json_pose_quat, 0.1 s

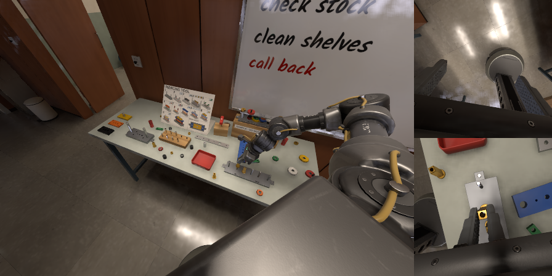R 430 -408 109, 29 24 -93, 63 -78 0, 13. L 466 429 471, 0 0 -100, 0 -100 0, 110. Base. Head -28 46. Camera 121 -38 747, 61 -33 -72, -47 -88 0
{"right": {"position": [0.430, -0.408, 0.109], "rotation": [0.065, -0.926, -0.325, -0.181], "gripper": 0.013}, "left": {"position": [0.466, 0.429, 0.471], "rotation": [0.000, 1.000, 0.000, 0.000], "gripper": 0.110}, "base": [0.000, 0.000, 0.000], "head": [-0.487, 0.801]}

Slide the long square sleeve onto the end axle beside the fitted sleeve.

{"right": {"position": [0.430, -0.408, 0.087], "rotation": [0.064, -0.926, -0.325, -0.182], "gripper": 0.006}, "left": {"position": [0.466, 0.429, 0.470]}}
